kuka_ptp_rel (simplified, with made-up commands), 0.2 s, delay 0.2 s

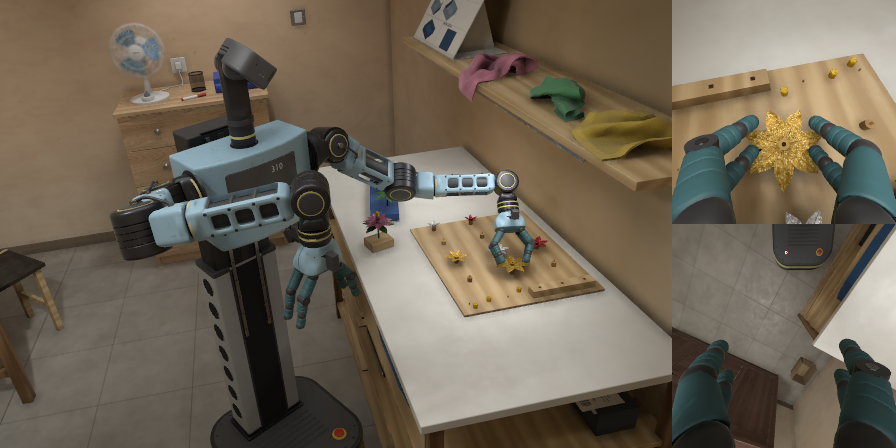R joints 111 34 -95 86 -73 98 143, 504 -139 327, 0 0 -100, 0 100 0, 112, tips 19 -66 131, 19 66 131, -19 66 131, -19 -66 131. L joints 12 47 27 53 74 -88 3, 450 569 58, 48 -44 -76, -68 -73 0, 51, tips 19 33 131, 19 -34 131, -19 -36 131, -19 36 131. Torso joints 727. Base. Camera 1199 -626 956, -69 53 -48, 64 76 -8

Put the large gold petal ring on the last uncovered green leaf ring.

L: PTP_REL {A1 -0.05, A2 -0.01, A3 0.03, A4 0.06, A5 0.01, A6 -0.01, A7 0.02}
L: GRIP(50.4)
